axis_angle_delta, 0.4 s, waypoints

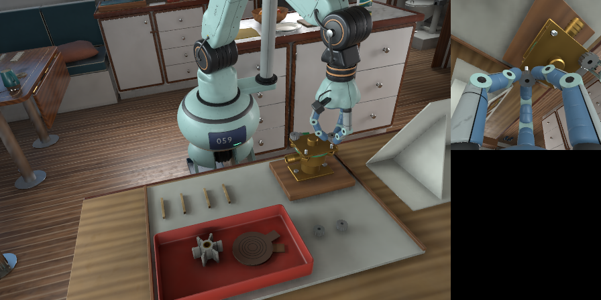R 477 171 155, 0 0 -100, -100 -6 0, 17, tips 0 -15 146, 16 9 146, -14 9 146. Base. Camera 1073 -208 593, -81 15 -56, 24 97 -8

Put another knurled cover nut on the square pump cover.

position: 0.1 -0.1 -0.3; rotation: 0.20 0.18 -0.96 0.1; gripper: 0.3; thumb: 0.0 1.2 -0.6; index: -1.8 -1.0 -1.0; middle: 1.7 -0.8 -0.9
base: 0.0 0.0 0.0
